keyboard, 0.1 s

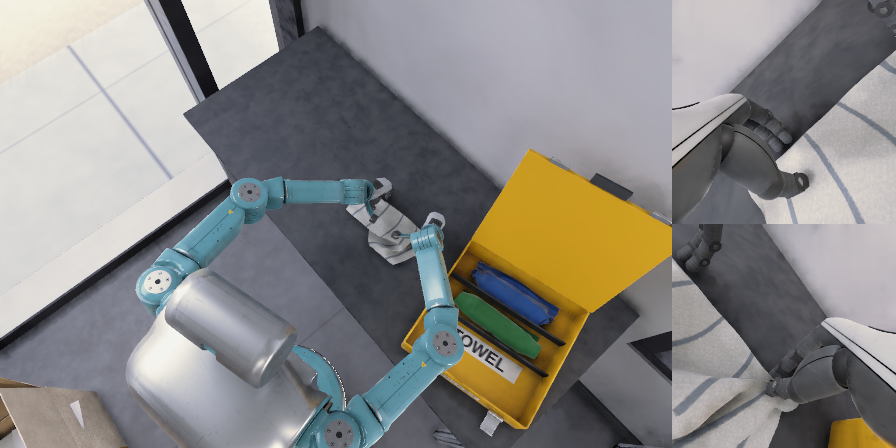R 223 1314 514, 0 100 0, 50 0 87, 0, tips 16 38 126, 21 51 126, 6 52 126. L 80 1320 631, 0 100 0, -71 0 -71, 42, tips 15 -19 124, 21 -75 125, 4 -75 125. Base. Camera 1339, -4 92 39, 100 4 0

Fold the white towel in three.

-
